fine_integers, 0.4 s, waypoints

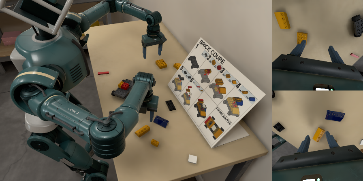R 399 -132 932, 1 0 -100, 98 -19 1, 54. L 453 282 975, 0 1 -100, -94 -35 -1, 78. Base. Camera 376 -737 1661, -1 73 -69, 100 1 -1
39883,-13246,93173,24224,19990,134,5353,45254,28163,97517,-25704,17918,0,7780,0,0,0

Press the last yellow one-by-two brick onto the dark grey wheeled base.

44139,-22556,91982,27398,15215,-15,5353,45244,28170,97462,-25702,17915,15,7780,-14,-8,0
